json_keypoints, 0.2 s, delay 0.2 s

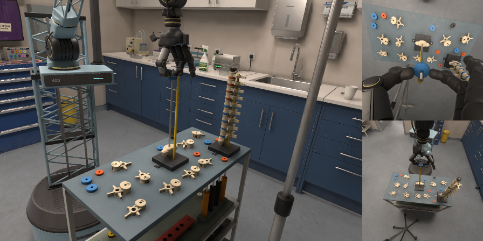R 705 312 376, 5 2 -100, -43 90 0, 30, tips 0 -30 158, 30 99 174, 0 23 160, -30 101 174. Camera 1521 -140 557, -79 49 -36, 50 86 6
{"arm": {"points": [699.7, 309.6, 495.8, 716.1, 289.8, 376.0, 694.7, 334.8, 376.0], "thumb": [0.0, -29.7, 158.3], "index": [30.3, 99.4, 173.5], "middle": [0.0, 23.5, 160.3], "ring": [-30.3, 100.7, 173.5]}}

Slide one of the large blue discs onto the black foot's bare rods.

{"arm": {"points": [683.5, 301.5, 468.1, 713.0, 296.1, 350.6, 697.8, 328.1, 350.6], "thumb": [0.0, -25.5, 157.0], "index": [30.3, 99.5, 173.5], "middle": [0.0, 18.7, 158.0], "ring": [-30.3, 101.0, 173.5]}}
